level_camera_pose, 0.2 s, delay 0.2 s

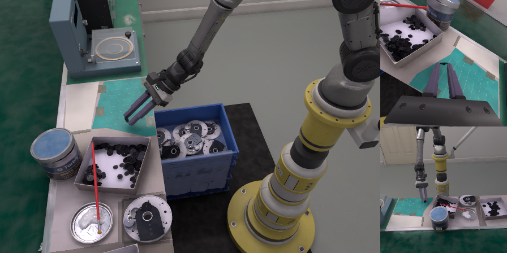R -163 680 579, -71 63 -31, -54 -22 81, 18. Camera 1474, 1 78 63, 100 -2 0
R459670395429563469446478581018

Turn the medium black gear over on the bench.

R459674395428563470461500592013
